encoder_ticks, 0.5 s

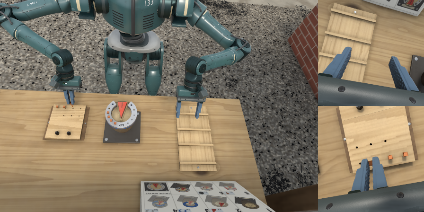R joints 54 74 -74 133 -132 72 64, 392 -277 83, 41 0 -91, 0 -100 0, 8. L joints 64 55 -60 118 -125 87 56, 504 236 189, 52 0 -86, 1 -100 1, 70. Torso joints 438. Base. Camera 896 26 913, -51 11 -85, 3 99 11
2657,2886,1212,3563,547,2865,2778,8,2773,2676,1369,3395,621,3033,2687,70,438,0,0,2048

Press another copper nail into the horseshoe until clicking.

2828,2711,1271,3536,700,3083,2823,0,2771,2677,1369,3395,620,3031,2687,70,439,0,0,2048
